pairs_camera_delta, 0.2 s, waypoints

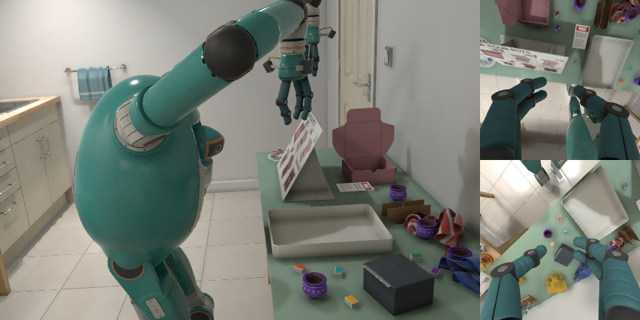R 132 -108 1080, 6 95 30, 61 -28 74, 40, tips 0 -29 145, 12 28 147, -12 28 147. L 248 -307 1530, 7 95 30, 8 29 -95, 41, tips 0 30 146, 12 -28 147, -12 -28 147. Base. Camera 660, -7 -95 -30

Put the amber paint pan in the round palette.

R: position x=+17 y=+46 z=-11 rotation rx=+1.0 ry=+16.5 rz=+5.2 grip=+1 thumb thumb_x=+0 thumb_y=+0 thumb_z=+0 index index_x=+0 index_y=+0 index_z=+0 middle middle_x=+0 middle_y=+0 middle_z=+0 | L: position x=+0 y=+0 z=+0 grip=-1 thumb thumb_x=+0 thumb_y=+0 thumb_z=+0 index index_x=+0 index_y=+0 index_z=+0 middle middle_x=+0 middle_y=+0 middle_z=+0 | base forward=+0 left=+0 turn_left=+0.0
